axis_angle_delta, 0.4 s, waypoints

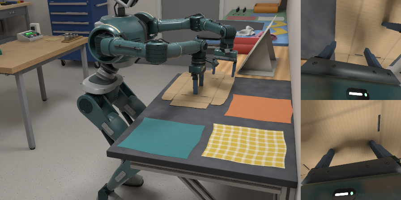R 447 -57 795, 0 0 -100, 1 -100 0, 110. L 540 85 833, -7 0 -100, -100 1 7, 87. Base. Camera 809 -1572 1358, -35 86 -37, 93 36 -4

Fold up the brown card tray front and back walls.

right position: 0.0 0.0 -0.7; rotation: -0.02 0.80 -0.59 0.1; gripper: 11.0
left position: 1.3 -0.5 -1.9; rotation: -0.09 -0.55 0.83 1.6; gripper: 9.1
